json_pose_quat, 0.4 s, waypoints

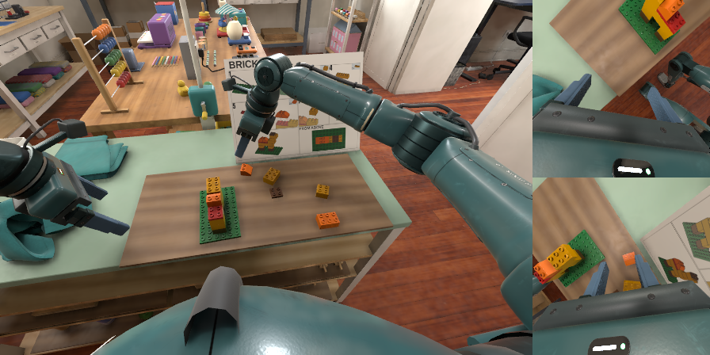R 579 -32 840, 13 35 -93, 93 -38 -1, 47. L 395 232 870, 20 -28 -94, -82 -57 0, 100. Base. Camera 109 -14 1206, 68 -12 -72, -17 -99 0
{"right": {"position": [0.579, -0.032, 0.840], "rotation": [0.111, -0.816, -0.547, -0.155], "gripper": 0.047}, "left": {"position": [0.395, 0.232, 0.870], "rotation": [0.078, 0.874, -0.455, 0.154], "gripper": 0.100}, "base": [0.000, 0.000, 0.000]}

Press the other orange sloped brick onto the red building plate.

{"right": {"position": [0.590, -0.038, 0.779], "rotation": [0.117, -0.785, -0.588, -0.154]}, "left": {"position": [0.395, 0.233, 0.870], "rotation": [0.079, 0.874, -0.455, 0.154]}}
